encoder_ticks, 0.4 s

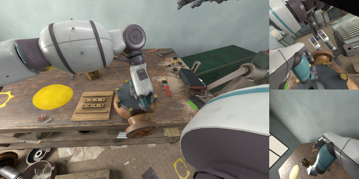R joints 33 137 -50 88 -134 -66 -34, 543 -679 509, 31 87 -38, 94 -34 -2, 84, tips 21 6 153, 30 110 155, 6 110 155. L joints 122 0 -90 104 131 -89 -88, 371 -211 212, -1 3 -100, 98 -19 -1, 6, tips 22 -42 131, 26 -82 136, 9 -54 92. Torso joints 425. Base. Head -38 48. Camera 199 -49 557, 53 -42 -74, -62 -78 0
2428,3610,1478,3048,528,1294,1664,84,21,6,153,30,110,155,6,110,155,3432,2051,1025,3229,3539,1034,1052,6,22,-42,131,26,-82,136,9,-54,92,425,0,0,2048,1611,2594

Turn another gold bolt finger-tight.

2432,3611,1474,3050,528,1292,1663,84,21,6,153,30,110,155,5,111,155,3444,2233,1000,3302,3512,1255,1299,14,24,-34,134,25,-83,135,9,-54,93,425,0,0,2049,1611,2594
